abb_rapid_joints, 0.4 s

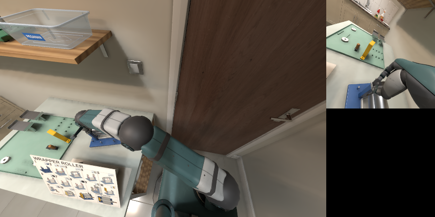R joints -77 55 65 23 9, 206 727 159, -9 3 -100, 34 94 0, 7, tips 17 32 124, 17 64 125, 7 45 63. Torso joints 660. Base. Camera 12 189 803, 59 13 -80, 21 -98 0
MoveAbsJ [-77.1,54.7,65.1,23.0,8.9], vmax, fine, tool0;
g_MoveTo 7.2;
Set_thumb [17.2,32.4,124.2];
Set_index [16.5,64.2,124.9];
Set_middle [6.5,44.9,62.8];
Set_torso [660.1];
Set_base [0.0,0.0,0.0];

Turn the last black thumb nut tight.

MoveAbsJ [-77.1,54.6,65.2,22.7,8.2], vmax, fine, tool0;
g_MoveTo 6.5;
Set_thumb [17.1,30.7,124.3];
Set_index [15.8,65.3,124.9];
Set_middle [6.5,44.7,63.5];
